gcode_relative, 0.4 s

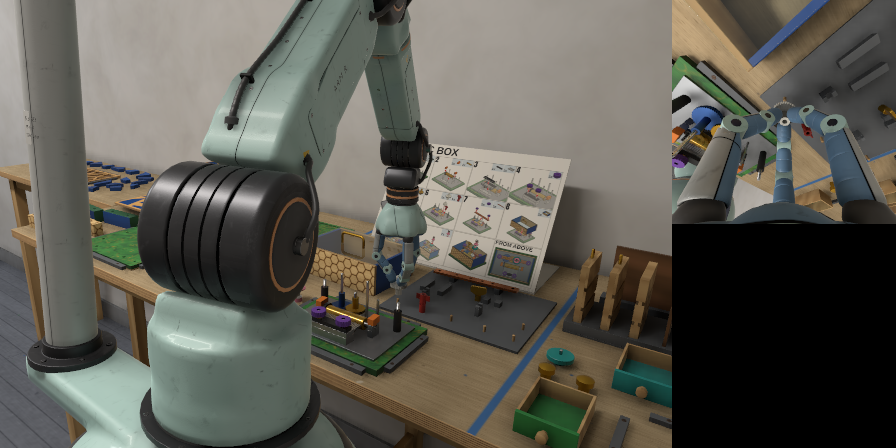R 519 143 66, 0 -1 -100, 36 -93 1, 7, tips 0 -11 147, 11 6 146, -10 6 146. Base. Camera -289 -337 466, 75 59 -30, 62 -78 1

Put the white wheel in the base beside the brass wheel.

G91 G1 X-50.4 Y-1.0 Z45.7 A-0.1 B0.4 C4.4 S0.0
